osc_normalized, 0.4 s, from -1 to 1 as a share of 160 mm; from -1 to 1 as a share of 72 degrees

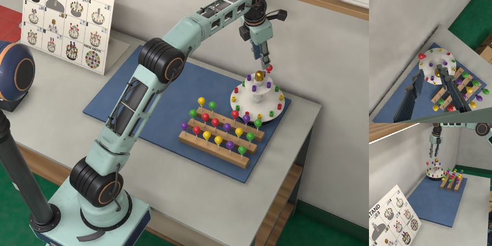R 679 -179 238, 15 -10 -98, -59 -81 -1, 39. Base. Camera -441 -613 1421, 51 35 -78, 50 -87 -6

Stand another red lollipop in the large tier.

[-0.547, 0.070, -0.061, 0.041, 0.041, -0.116, 0.43, 0.000, 0.000, 0.000]
